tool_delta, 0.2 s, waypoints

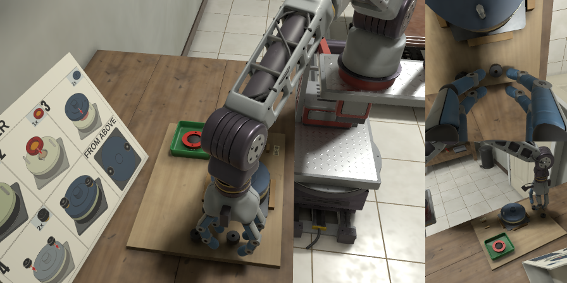R 32 671 467, 1 100 0, 96 -1 -29, 35, tips 19 -26 146, 18 25 146, -18 25 147, -18 -26 146. Base. Camera 720, 0 67 74, 100 0 0

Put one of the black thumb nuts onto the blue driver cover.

R500500513500500500501t500501499i500500500m500500500r500500500
